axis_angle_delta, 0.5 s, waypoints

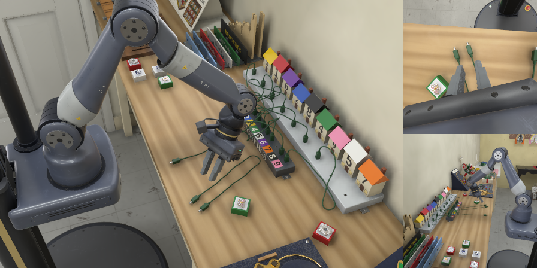R 398 -169 927, -44 -20 -88, -40 92 -1, 22. Base. Camera 117 -913 1848, 24 68 -70, 94 -33 0

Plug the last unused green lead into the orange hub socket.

position: -4.0 -1.5 -6.0; rotation: -0.43 0.90 0.12 17.2
base: 0.0 0.0 0.0
